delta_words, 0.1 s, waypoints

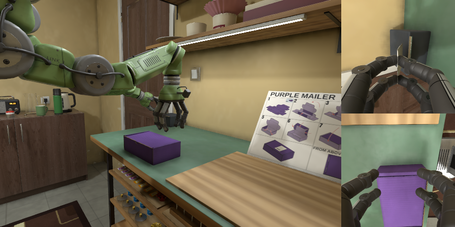R 4 157 696, 0 100 0, -76 0 -64, 60, tips 18 -38 147, 18 38 146, -18 38 146, -18 -38 147. L -77 162 1267, 67 50 55, -39 87 -31, 0, tips 18 3 145, 18 -6 146, -18 -5 145, -18 4 145. Base. Camera 1136, 0 16 99, 100 -1 0

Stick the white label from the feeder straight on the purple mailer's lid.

R up 1 tipaway 0 open 1t500500500i500500500m500500500r500499500 L up 15 near 64 tipaway 0 open 1t500473481i500539470m500538470r500463472 B500500500
